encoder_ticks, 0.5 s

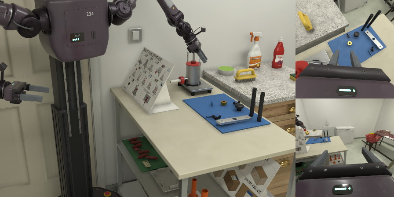R joints -14 118 -62 124 63 41 -113, 340 -282 336, 54 83 -14, 84 -53 12, 110. L joints 30 134 -99 109 8 2 -58, 185 709 258, 45 40 -80, 66 -75 0, 36. Torso joints 909. Base. Camera 1532 -673 821, -74 54 -39, 59 81 0
1888,3390,1338,3460,2763,2512,766,110,2391,3576,924,3283,2138,2075,1387,36,909,0,0,2048

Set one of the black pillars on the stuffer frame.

1889,3394,1335,3462,2766,2512,768,110,2363,3428,1121,3184,2014,2063,1376,36,907,0,0,2048
